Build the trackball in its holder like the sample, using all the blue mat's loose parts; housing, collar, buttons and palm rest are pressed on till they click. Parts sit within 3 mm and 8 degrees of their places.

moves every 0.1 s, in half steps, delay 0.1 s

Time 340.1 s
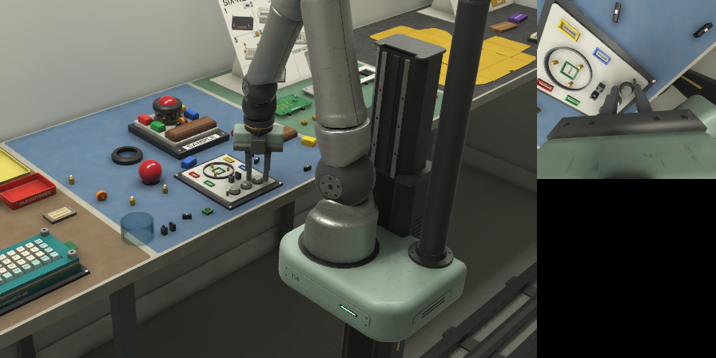C530 R504714618500600500600500499028e529582571

R495474495498494500500
R484474483500484500500
R469480466500470500500
R450490448500456500500
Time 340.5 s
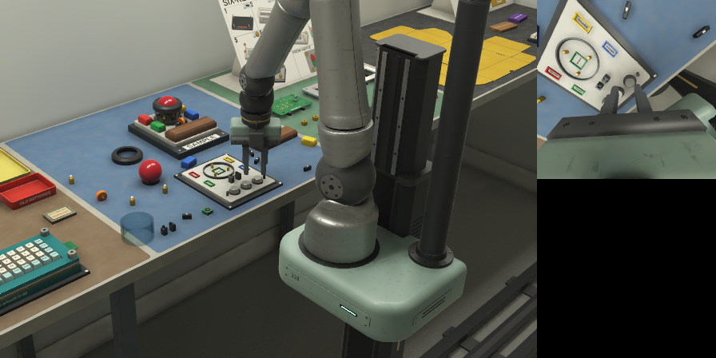C530 R501709615500600500600500508028e533581567

R437500435500444500500
R429508427500438500500
R428514423498436500500
R434516432498440500500
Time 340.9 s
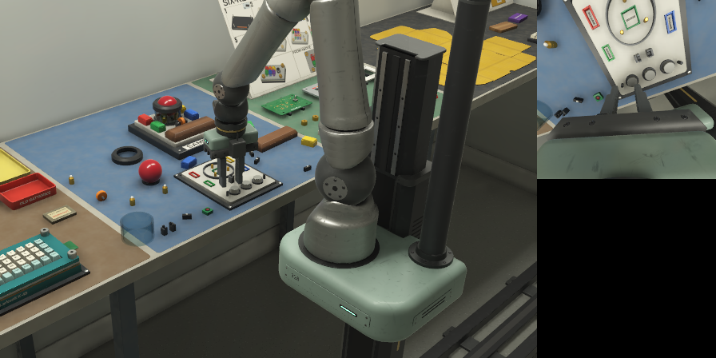C530 R487709600500600500587500550028e532580564

R445516443500450500500
R462514460500466502500e479504507
R480510478499482502500
R492506494498492500500
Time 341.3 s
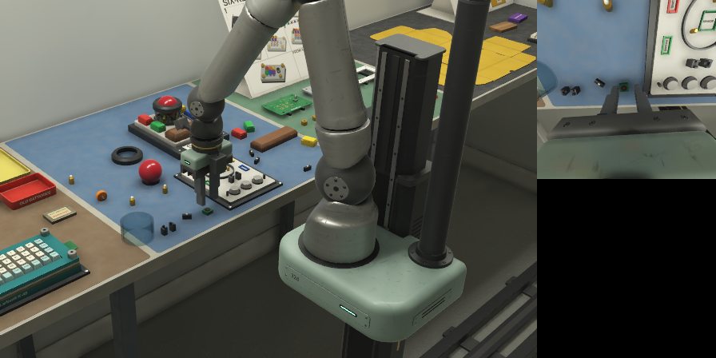C530 R476712589500600500566500575028e526582564

hold
R500500498
hold
hold
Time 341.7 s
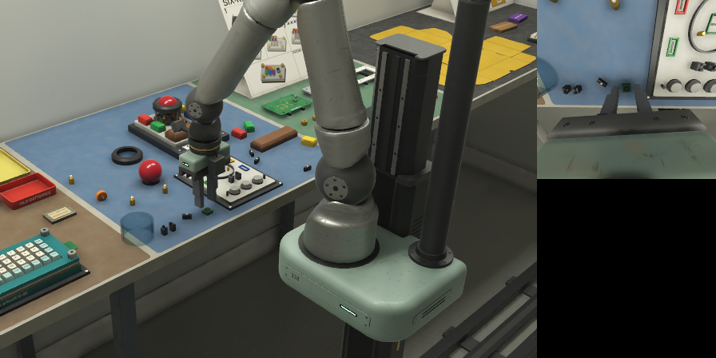C530 R476713588500600500564500577028e524582565

R500508500500502500503
R500516500
R500520500
R502520500
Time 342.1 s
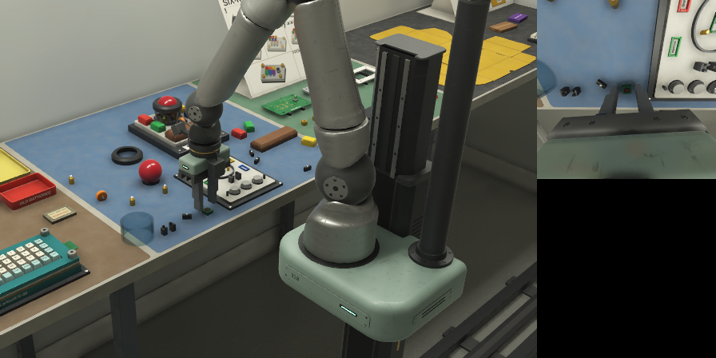C530 R476715588500600500565500576031e523582565

R500514500
R500508500
hold
R500502500
